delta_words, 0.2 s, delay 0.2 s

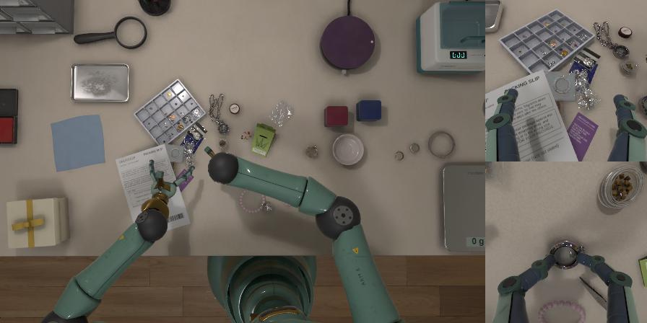R -33 909 15, 0 100 0, 69 0 73, 18, tips 0 -14 96, 0 15 96. L -164 859 23, 11 67 74, 99 0 -15, 83, tips 0 50 96, 0 -49 97. Camera 924, 1 100 4, 100 -1 0

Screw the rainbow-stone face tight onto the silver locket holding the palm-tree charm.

R left 1 down 2 cw 51 close 15t500511496i500482493 L right 0 close 1t500500500i500500500
